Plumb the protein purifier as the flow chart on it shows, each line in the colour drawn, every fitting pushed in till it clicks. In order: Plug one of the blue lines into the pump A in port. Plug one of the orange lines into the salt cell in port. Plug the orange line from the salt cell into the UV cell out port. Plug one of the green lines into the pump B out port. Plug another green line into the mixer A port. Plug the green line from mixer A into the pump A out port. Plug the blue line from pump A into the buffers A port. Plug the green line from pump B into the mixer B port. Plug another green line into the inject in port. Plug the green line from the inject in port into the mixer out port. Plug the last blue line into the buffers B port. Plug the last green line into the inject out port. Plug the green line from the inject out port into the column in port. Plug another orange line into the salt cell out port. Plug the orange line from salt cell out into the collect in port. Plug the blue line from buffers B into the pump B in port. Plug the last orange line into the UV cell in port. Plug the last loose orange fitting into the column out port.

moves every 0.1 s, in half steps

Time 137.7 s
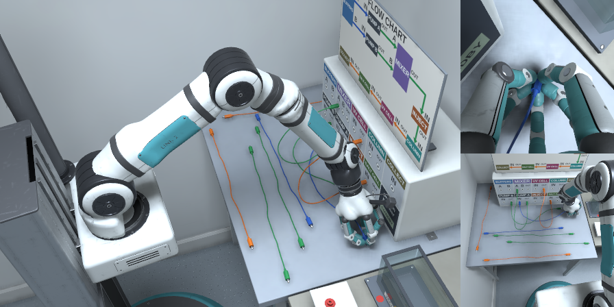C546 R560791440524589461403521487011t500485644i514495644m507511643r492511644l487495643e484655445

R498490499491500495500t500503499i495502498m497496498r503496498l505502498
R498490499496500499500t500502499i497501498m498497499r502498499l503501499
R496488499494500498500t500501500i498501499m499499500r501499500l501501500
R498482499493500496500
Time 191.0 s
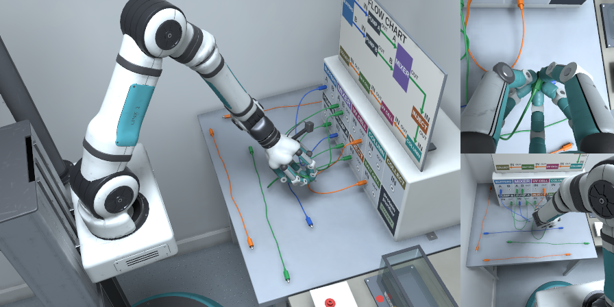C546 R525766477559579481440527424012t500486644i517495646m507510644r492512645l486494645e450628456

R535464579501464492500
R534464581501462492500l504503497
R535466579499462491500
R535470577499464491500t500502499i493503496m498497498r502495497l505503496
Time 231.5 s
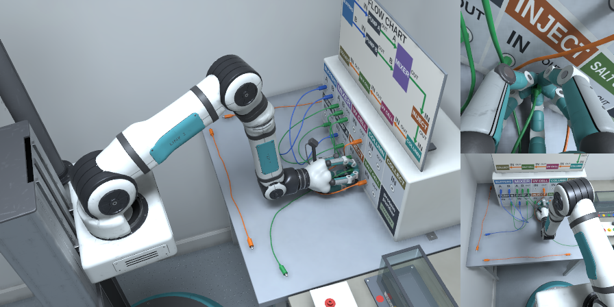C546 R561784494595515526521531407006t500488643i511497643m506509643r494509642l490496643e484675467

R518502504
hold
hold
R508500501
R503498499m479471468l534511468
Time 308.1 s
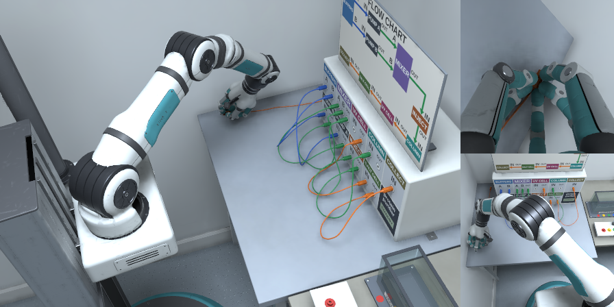C546 R469787573446582522512482598008t500487643i518495646m506508642r492512644l487495645e458673493

R500468487t500501500
R499476489
Rr504494497l507504497
Rt500501500i489503494m499499500l508504496
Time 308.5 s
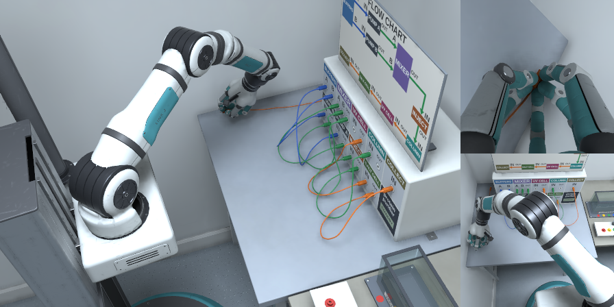C546 R469784572446582522512482598007t500488643i518495647m506507642r492512644l487495645e458669492

hold
Rm498499500
Rt500501500i488503494m498499499r504493496
Rl508504496
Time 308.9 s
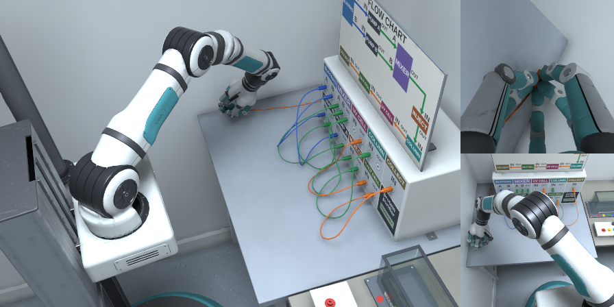C546 R469784572446582521512482598006t500488644i517495647m506506642r492511645l487495645e458669492

Rt500502499
Rl509504496
Rm498499499l509504495
hold
hold
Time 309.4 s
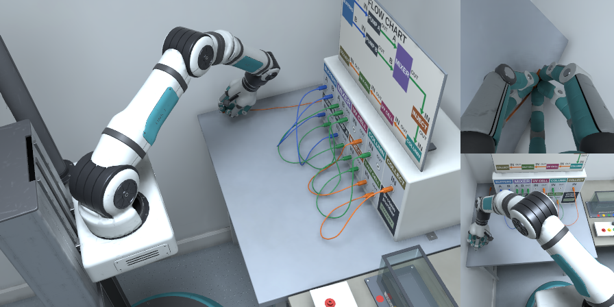C546 R469784572446582521512482598006t500489643i518495647m506506642r493511645l487495645e458669492

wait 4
Rt500501500
hold
hold
Ri489503495m499500500r504494497l507503496
R504498495t500499501i490503496m500501501r503495498l506503497
R510496489498498499500
R518496477494498500500t500501500i489503495m499500500l507503497
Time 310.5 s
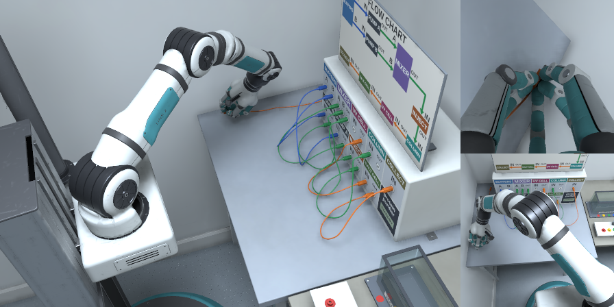C546 R470784571446582520511483598007t500488644i517495648m506507643r493512645l487495646e458669492

R530496466492498499500t500502499i488503494m498499499r504493496l508504496
R543496453488496498500t500503498i487503493m497498498r505492495l510504495
R552496444486496497500i486504492m497497498r505491495
R553498442484496497500t500502499
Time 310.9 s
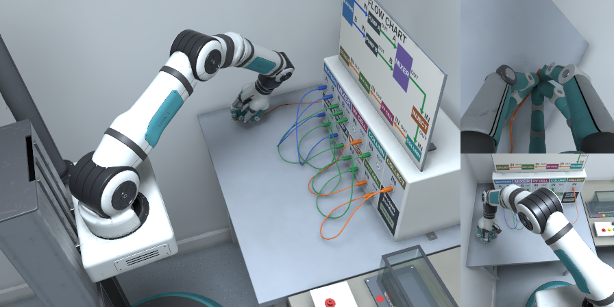C546 R481784560447584511509492599005t500490643i517495648m505506642r493511645l487495646e462670489

R547500446482494496500r505492495
R534504454482492496500
R520512466480488496500
R506518477481486494500t500499500i489503494m499501500r503495497l507504496
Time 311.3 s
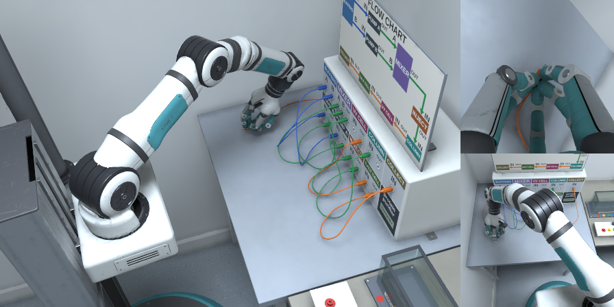C546 R487786551449586495502506600004t500490644i517495648m505505642r493511645l487495646e466674488

R492522487483484494500
R487520494487486496500
R489514496491490497500t500501500i488503494m498499500r504494497l508504496
R494506498t500500501i490503494m499501500r503495497l507503496
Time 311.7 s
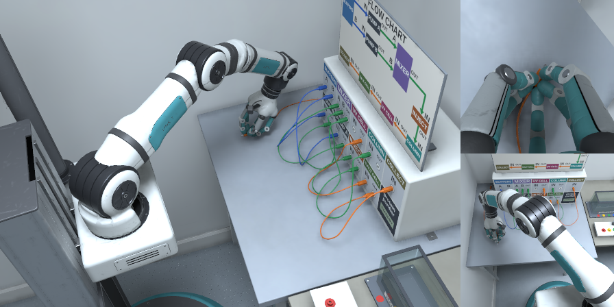C546 R486790550453586483493515599006t500489644i517495648m505506643r493511646l487495646e464680492

R499502497498498499500t500493502i497500497m504507502r499501499l499501499
Rt500485502i506497498m510514503r493509500l490498500
Rt500483502i510496499m511517503r491512501l486496500
R501496498i511496500r491511501l486496500
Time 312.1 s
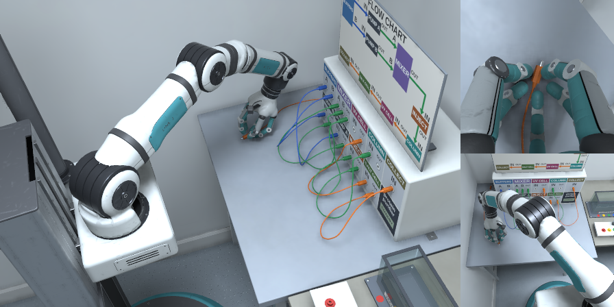C546 R486790550453586482493516598028t500476646i521493646m512517645r488518646l480493646e464681492

R503496499i507498501r495506501l492497501
R506496500l497499501
R506494500m501501501
R506492500
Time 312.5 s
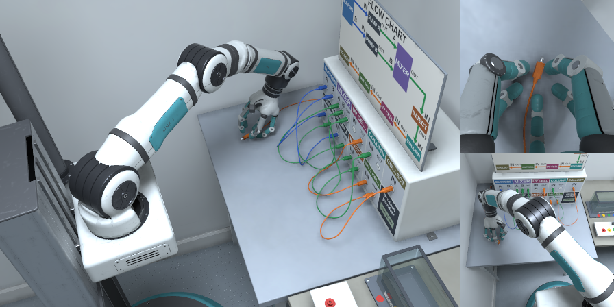C546 R487790550453586482493516598042t500471647i527491647m517524646r483523646l472491647e464681492

R506488500
R506484500501500498500t500504500i497501500m499498500r502498500l503501500
R506486500502500494500t500505500i495502500m497495500r503496500l505502500
R504486499504500487500t500505500l506502500
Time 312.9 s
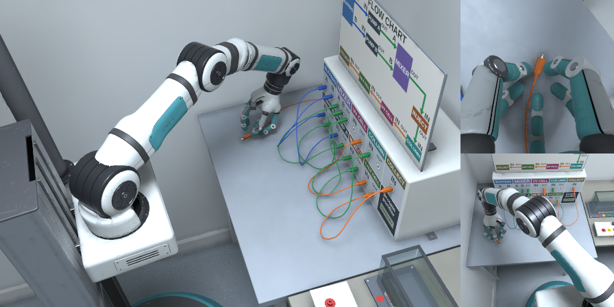C546 R489788551455588483493515599036t500475647i525492647m516521647r485521647l475492647e464680491

R506482500507500479500t500505500i495502500m497495500r503496500l506502500
R508476503508500475500t500505500i495501500m497496500r503496500l505502500
R509478503511500474500t500503499i496501499m497497498r502497499l504501498
R508480503510500476500t500506497i492503496m494493496r505493496l509503496
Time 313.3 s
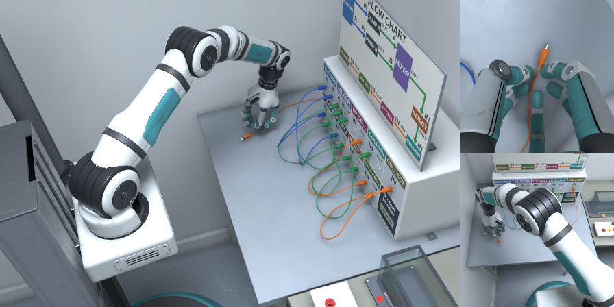C546 R492784552472596490495509599025t500480646i519494646m512517646r488517646l481494646e460668490

R504484499508500484500t500501500i499500500m499499500r500499500l501500500
R503490499503500491500t500502499i497501499m498497499r502497499l504501499
R503496499502500494500t500504498i494502497m497495497r503495497l506502497
R499498497t500499501i502499501m501501501r499501501l497499501
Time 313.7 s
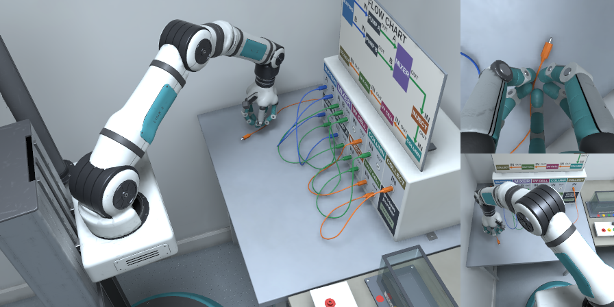C546 R493782552479597492496507600015t500484644i514495644m509512644r491512644l487496644e458662488

Rt500497502
Rm503504503
R497498497502496501500
R492502493504490501500
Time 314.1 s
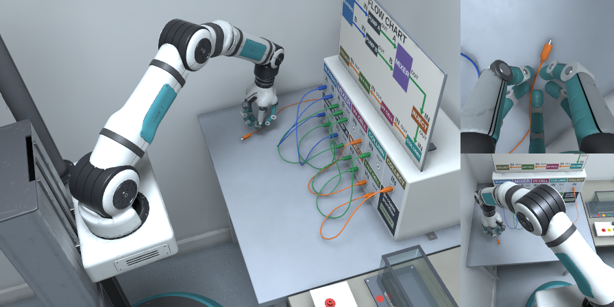C546 R492782552479597493494506600023t500480647i519494646m511516646r488516646l481494646e457662488

R482506490508482503500
R475510485511474504500
R473512485512472502500
R477510486510478501500
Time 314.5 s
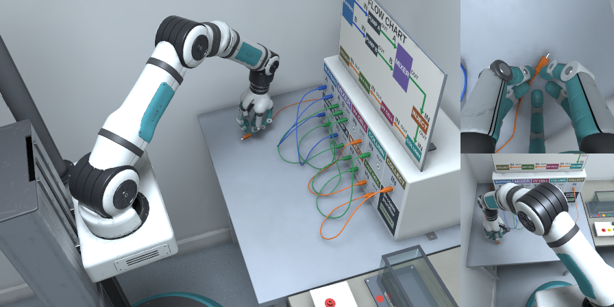C546 R487785549478597496476498597023t500480647i519494646m511516647r488516646l481494646e456659487

R482510490506486502500
R485518493
R489524494500498500500
R493520496
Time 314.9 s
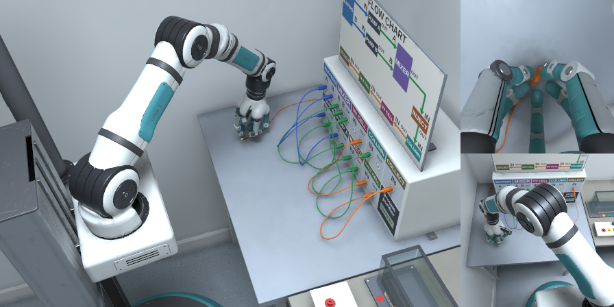C546 R485790548478597496471497596023t500480647i519494646m511516647r488516646l481494646e456660488

R497512497
R498508499
R496506499
R492506493
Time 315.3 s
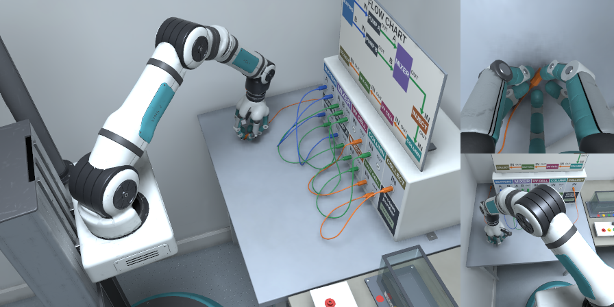C546 R484791549477597496471497596023t500480647i518494645m511516647r488516646l481494646e456661488

R491504491i500500501
R491504491
R494504494498500506500t500503500i500500501m499498500r501498500l503501500
R499502497491498516500t500503499i498500500m498497499r502498499l503501499
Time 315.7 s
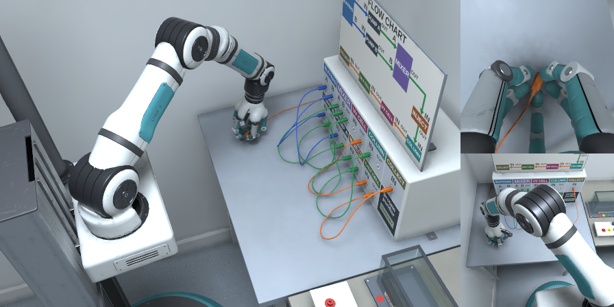C546 R482792547474596495471497596022t500481647i518495646m511515647r489515646l483494646e456661488

R502502501484496522500t500506497i494501497m495493496r504494496l507502496
R504500501483496526500r504495497l505502497
R504496501484498524500t500504498i494502497m496495497r504495497l506502497
R504492499487498521500t500503499i494502497m497496498r504495498l506503498
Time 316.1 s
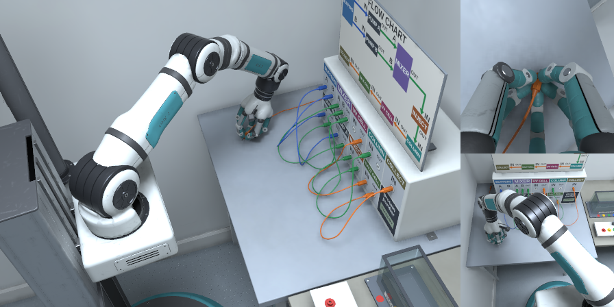C546 R483791548458589482469504595012t500486644i514495644m508510644r492512644l487495644e461674492

R503490497491498516500t500504498i494502497m497496497l506502497
R501490496m496495497r503495497
R499488497r502495497l505502497
R499486497
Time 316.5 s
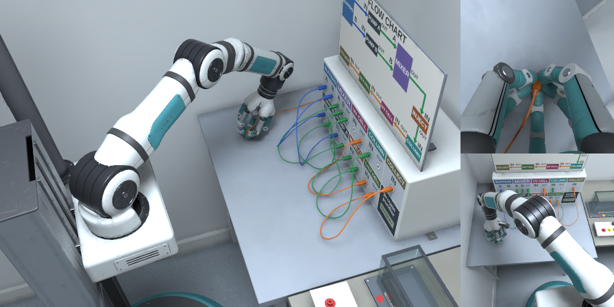C546 R483789548453586479468505595010t500486644i514495644m507510644r492511644l487495644e462678492

R499478496r502496498
R501468496
R501466496
hold
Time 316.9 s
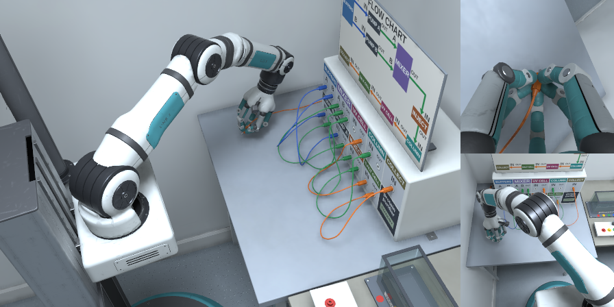C546 R484784547454586479468505595010t500486644i514495644m507510644r492511644l487495644e462674491

Ri496501498
R499498497
hold
R499494497500502500500t500508495i489503494m492490492r506490493l511505493
R501490498502506501500t500513492i483505489m488485487r510485488l518507488
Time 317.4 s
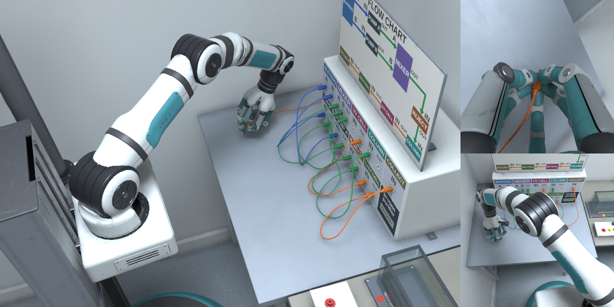C546 R484784547453586479468505595010t500486644i513495644m507509644r492511644l488495644e462674491

R495486496504512501500t500514492i482506488m488484486r511484488l519507487
R482482490506520502500t500514492i482506488r510485488l519507487
R465482480505526504500t500514491i481506487m487483485r511484487l519507486
R445486469502530507500t500515490m487482484r511483486l520508485
